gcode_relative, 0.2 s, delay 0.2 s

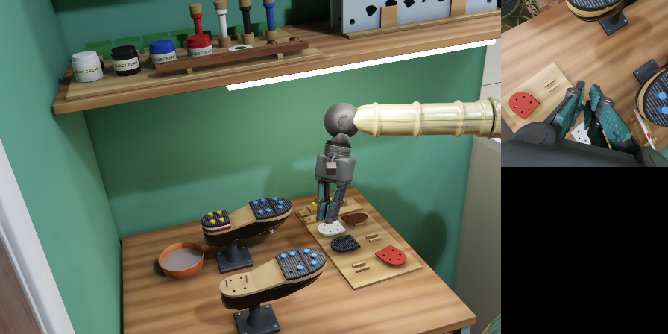R 680 73 141, -23 29 -93, 79 62 0, 11. Base. Camera -201 464 792, 86 -20 -46, -28 -96 -10

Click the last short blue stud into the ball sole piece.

G91 G1 X-35.2 Y26.9 Z19.4 A0.0 B0.0 C0.0 S0.4
